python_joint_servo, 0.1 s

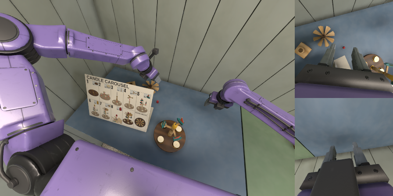R joints 76 59 98 111 -82 -97 -92, 525 -240 172, 26 -3 -96, 10 100 0, 49. L joints 133 36 43 111 91 42 21, 552 107 262, 42 -29 -86, -55 -84 1, 47. Torso joints 827. Base. Head 17 56. Camera 118 21 710, 54 16 -83, 29 -96 0
right.servo_j([1.323, 1.028, 1.716, 1.941, -1.427, -1.693, -1.605])
right.gripper.move(0.049)
left.servo_j([2.325, 0.634, 0.758, 1.941, 1.580, 0.737, 0.367])
left.gripper.move(0.047)
torso.move(0.827)
base.move(0.000, 0.000, 0.000)
head.move(0.296, 0.977)

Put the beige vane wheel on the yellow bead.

right.servo_j([1.323, 1.027, 1.716, 1.939, -1.426, -1.693, -1.606])
left.servo_j([2.202, 0.495, 0.711, 1.738, 1.542, 0.760, 0.570])
head.move(0.297, 0.977)
